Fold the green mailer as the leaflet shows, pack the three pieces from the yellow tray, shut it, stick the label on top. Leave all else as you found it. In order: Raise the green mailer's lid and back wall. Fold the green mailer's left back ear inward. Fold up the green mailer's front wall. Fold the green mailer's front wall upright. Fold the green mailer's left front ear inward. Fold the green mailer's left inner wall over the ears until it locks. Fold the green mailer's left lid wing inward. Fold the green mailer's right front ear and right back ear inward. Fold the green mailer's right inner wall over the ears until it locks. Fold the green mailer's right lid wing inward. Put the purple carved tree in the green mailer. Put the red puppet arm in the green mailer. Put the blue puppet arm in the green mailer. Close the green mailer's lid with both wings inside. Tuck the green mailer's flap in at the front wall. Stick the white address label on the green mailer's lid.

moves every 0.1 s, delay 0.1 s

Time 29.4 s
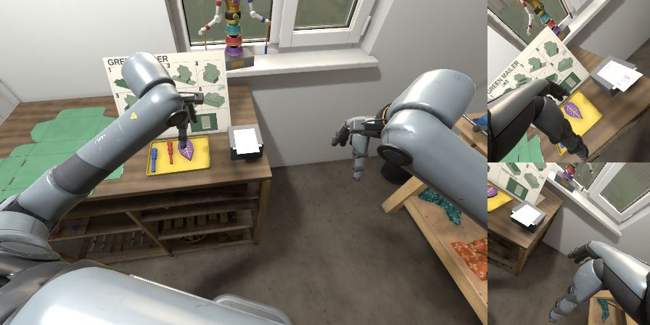C552 R561597332499599486502514599096t517487622i529606623m506607625r482607621e616579249 L461606363500599486498486401096t517513622i529394623m506393625r482393621e398593291 E515552

B500500493
B500500485
B500500476
R502500499 L502499500 B500500469
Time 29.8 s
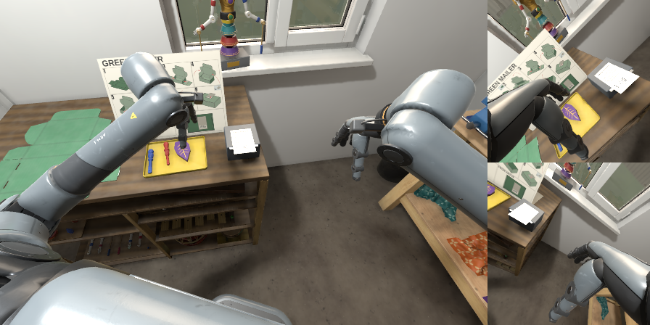C552 R561597332500599486502514599096t517487622i529606623m506607625r482607621e617579249 L461606363500599486498486401096t517513622i529394623m506393625r482393621e399593291 E515552

B500500462
L501500500 B500500456
B500500450
B500500444
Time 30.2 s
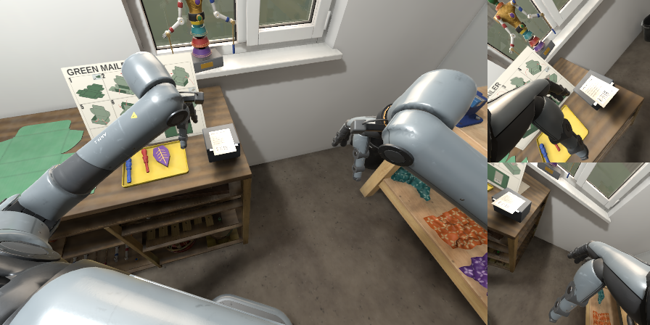C552 R561597332499599486502514599096t517487622i529606623m506607625r482607621e617579248 L461606363500599486498486401096t517513622i529394623m506393625r482393621e399593291 E515552

L501499500 B500500439
B500500433
B500500429
R501500499 B500500425
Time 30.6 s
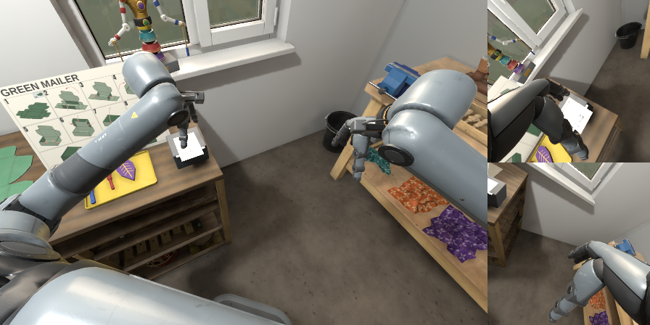C552 R561597332499599486502514599096t517487622i529606623m506607625r482607621e616579248 L461606363500599486498486401096t517513622i529394623m506393625r482393621e399593291 E515552

B500500422
L501500500 B500500419
B500500417
B500500417
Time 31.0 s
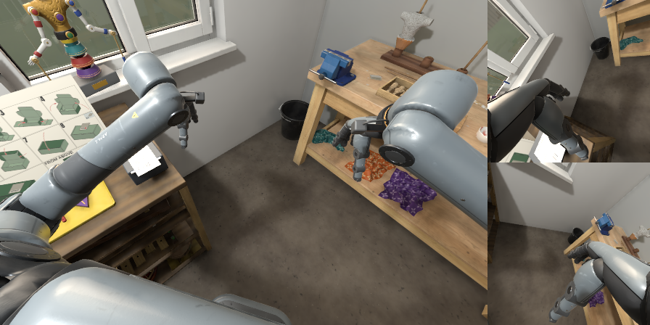C552 R561597331499599486502514599096t517487622i529606623m506607625r482607621e617579248 L461606363500599486498486401096t517513622i529394623m506393625r482393621e399593291 E515552

B500500416
B500500417
B500500418
B500500421
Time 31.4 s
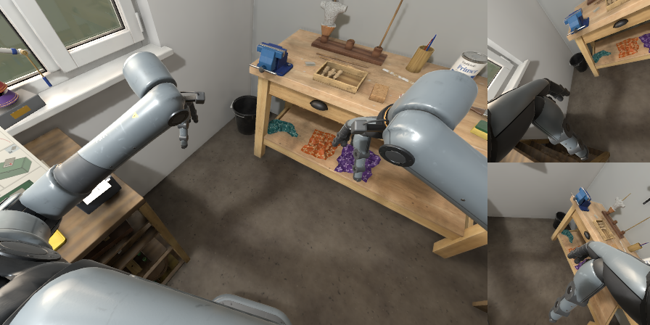C552 R561597331499599486502514599096t517487622i529606623m506607625r482607621e616579248 L461606364500599486498486401096t517513622i529394623m506393625r482393621e399593291 E515552

B500500423
B500500425
B500500430
B500500435
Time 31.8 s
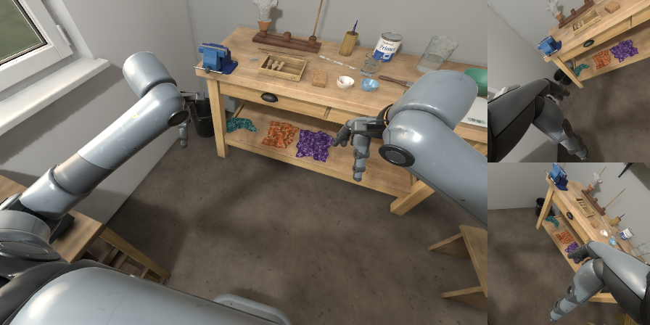C552 R561597331499599486502514599096t517487622i529606623m506607625r482607621e616579248 L461606364500599486498486401096t517513622i529394623m506393625r482393621e399593291 E515552

L499500499 B500500441
R499499500 B500500446
B500500452
R499500500 B500500459
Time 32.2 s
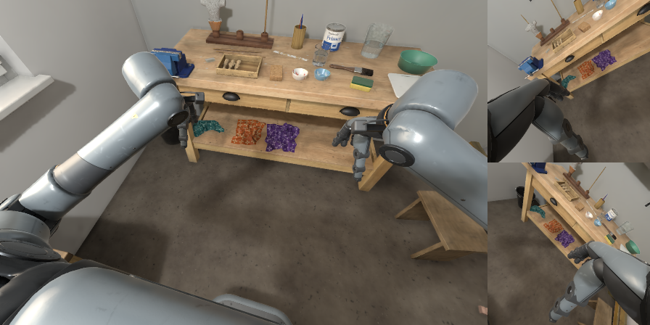C552 R561597331499599486502514599096t517487622i529606623m506607625r482607621e617579248 L461606363500599486498486401096t517513622i529394623m506393625r482393621e399593291 E515552

L499500500 B500500466
B500500473
B500500481
R499499501 B500500488
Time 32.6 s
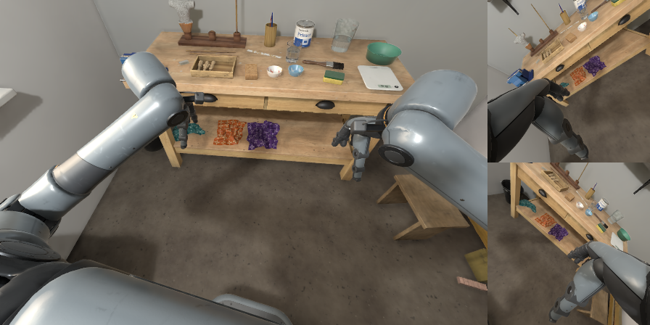C552 R561597332499599486502514599096t517487622i529606623m506607625r482607621e616579248 L461606363500599486498486401096t517513622i529394623m506393625r482393621e398593291 E515552

L498500499
R499500500 B496500500
B489500501
L500499499 B481500500
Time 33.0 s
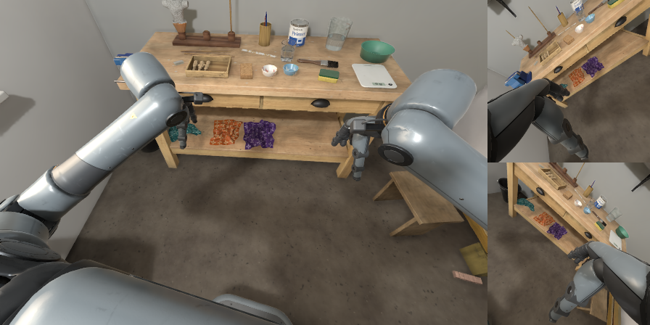C552 R561598331499599485502515599096t517487622i529606623m506607625r482607621e616579248 L461606363500599486498486401096t517513622i529394623m506393625r482393621e398593289 E515552

B473500500
L500498497 B466500500
B460500500
B453500500
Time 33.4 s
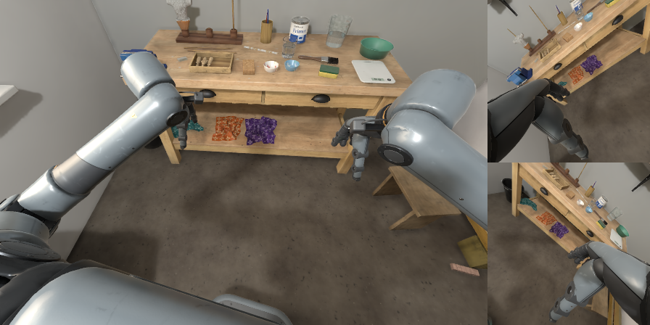C552 R561597332499599486502514599096t517487622i529606623m506607625r482607621e616579248 L461606363500599486498486401096t517513622i529394623m506393625r482393621e398593291 E515552

B447500500
B443500500
B439500500
B435500499
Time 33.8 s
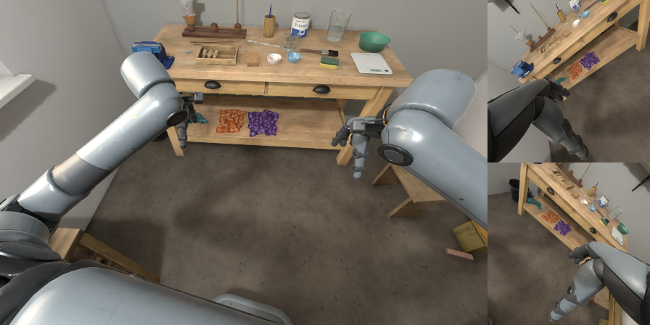C552 R561597332499599486502514599096t517487622i529606623m506607625r482607621e616579248 L461606363500599486498486401096t517513622i529394623m506393625r482393621e398593291 E515552

B432500499
B431500500
B429500500
B429500500
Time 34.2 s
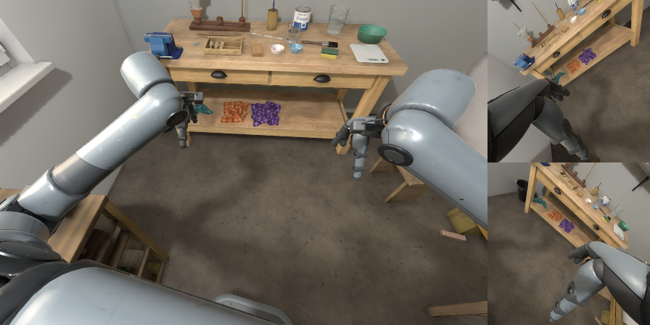C552 R561597332499599486502514599096t517487622i529606623m506607625r482607621e616579248 L461606363500599486498486401096t517513622i529394623m506393625r482393621e398593291 E515552

B431500500
B432500500
B435500499
B438500499
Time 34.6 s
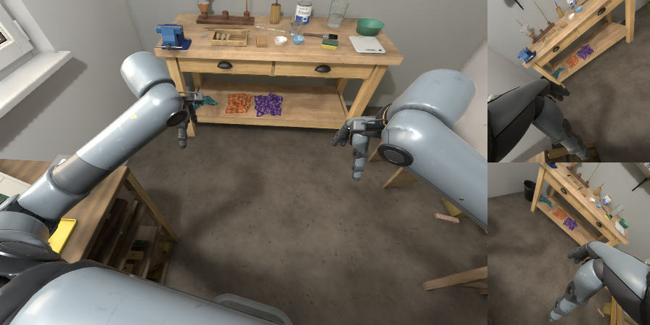C552 R561597332499599486502514599096t517487622i529606623m506607625r482607621e616579249 L461606363500599486498486401096t517513622i529394623m506393625r482393621e398593291 E515552

B442500500
B448500500
B453500500
B459500500
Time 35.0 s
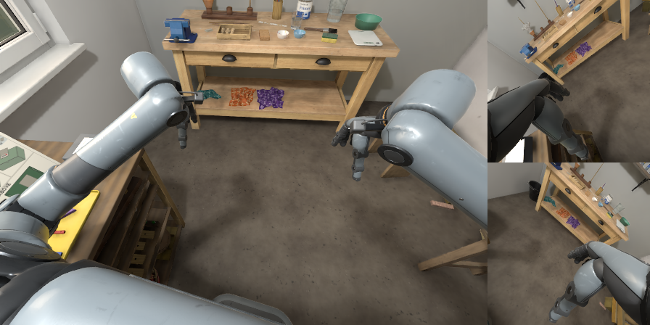C552 R561597332499599486502514599096t517487622i529606623m506607625r482607621e617579249 L461606363500599486498486401096t517513622i529394623m506393625r482393621e399593291 E515552

B466500500
B473500500
B481500500
B489500500
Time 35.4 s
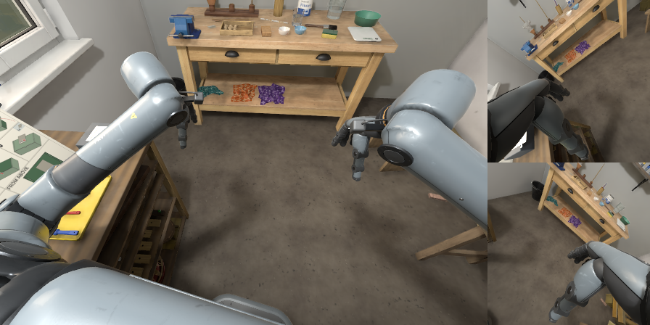C552 R561597332500599486502514599096t517487622i529606623m506607625r482607621e617579249 L461606364500599487498487401096t517513622i529394623m506393625r482393621e399593292 E515552

hold
B500500504
B500500511
B500500519
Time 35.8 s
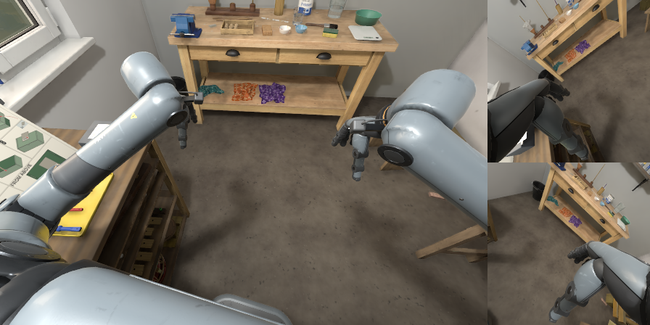C552 R561597332499599486502514599096t517487622i529606623m506607625r482607621e616579248 L461606363500599486498486401096t517513622i529394623m506393625r482393621e398593290 E515552

B500500527
R498499500 L498500499 B500500533
B500500539
B500500545
